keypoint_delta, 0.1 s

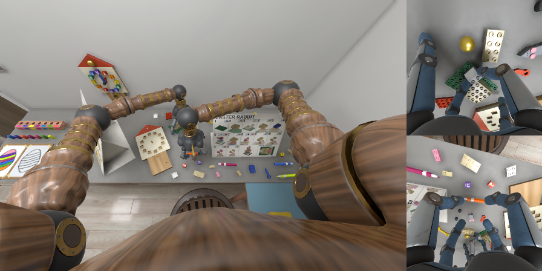R -58 698 308, 0 100 0, -83 0 55, 72, tips 0 -46 179, 46 0 179, 0 46 178, -46 0 179. L -143 828 570, -3 100 -6, 77 -2 -64, 25, tips 0 22 178, 123 0 175, 0 -22 178, -115 0 177. Base. Camera 855, 0 87 49, 100 0 0

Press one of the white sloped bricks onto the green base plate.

R500500500504500497496501502t500500500i500500500m499500500r500500500 L500501500489500509511500491t500493496i502500499m499511494r499500499 B500500500
